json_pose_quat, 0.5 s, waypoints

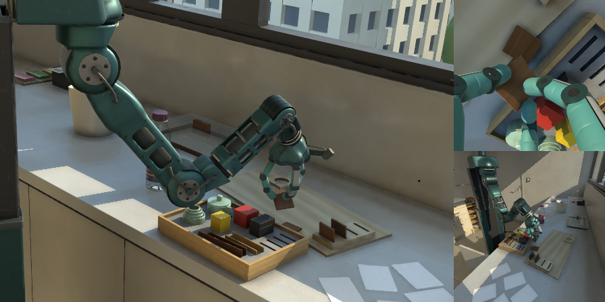R 565 50 979, 2 3 -100, -85 -53 -4, 26, tips 0 -31 153, 1 1 149, -27 15 152. Base. Camera -145 -1353 1663, 34 87 -35, 94 -34 7
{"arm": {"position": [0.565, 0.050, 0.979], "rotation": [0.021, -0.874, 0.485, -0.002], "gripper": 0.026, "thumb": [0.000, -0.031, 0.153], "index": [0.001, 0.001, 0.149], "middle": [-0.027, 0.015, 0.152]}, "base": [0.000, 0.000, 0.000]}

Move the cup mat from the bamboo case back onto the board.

{"arm": {"position": [0.590, 0.086, 0.950], "rotation": [0.179, -0.847, 0.492, 0.099], "gripper": 0.010, "thumb": [0.000, -0.026, 0.151], "middle": [-0.020, 0.011, 0.150]}}
